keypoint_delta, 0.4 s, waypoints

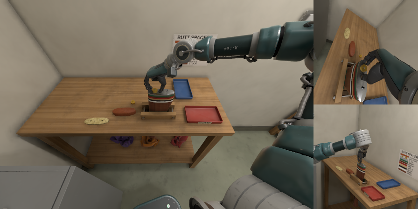R -5 366 420, -1 100 2, -94 -2 35, 34, tips 15 23 124, 24 72 125, 6 72 125, -10 42 58, -21 40 54. Base. Head -18 48. Camera 1365, 0 75 66, 100 -1 0

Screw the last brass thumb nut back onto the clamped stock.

R500486500507499510493499493t500499500i500501500m500500500r500499507l500500503 B500500500 E500500
